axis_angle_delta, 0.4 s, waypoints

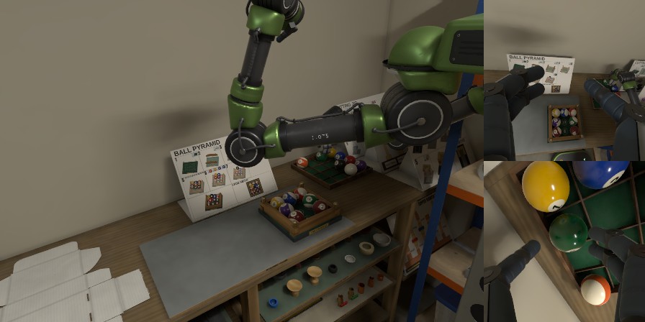R 815 -214 76, 15 -5 -99, -93 33 -15, 58, tips 0 -38 146, 12 37 147, -12 37 147. L 466 325 670, 83 -16 -53, -12 -99 11, 47, tips 0 33 145, 12 -32 147, -12 -32 146. Base. Camera -300 839 741, 80 -41 -43, -49 -87 -8

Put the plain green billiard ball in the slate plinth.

right position: -0.1 0.1 -2.6; rotation: 0.24 -0.89 -0.38 0.1; gripper: 5.8; thumb: 0.0 0.0 0.0; index: 0.0 0.0 0.0; middle: 0.0 0.1 0.0
left position: 0.0 0.0 0.0; rotation: 0.95 0.32 0.03 0.1; gripper: 4.8; thumb: 0.0 0.0 0.0; index: 0.0 0.0 0.0; middle: 0.0 -0.1 0.0
base: 0.0 0.0 0.0
